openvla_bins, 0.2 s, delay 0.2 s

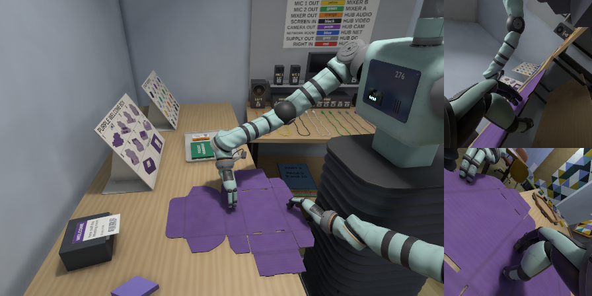R 31 184 858, 2 87 49, 13 48 -87, 37, tips 13 14 104, 18 63 105, 4 63 105. L 247 217 824, -40 44 80, 51 84 -20, 37, tips 13 -14 105, 18 -64 105, 4 -64 105. Base. Camera 590, -2 -88 -48

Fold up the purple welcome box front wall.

128 128 128 128 128 128 119 127 129 128 128 129 128 128 128 128 128 128 128 128 128 128 116 128 128 128 128 128 128 128 128 128 128 128 128
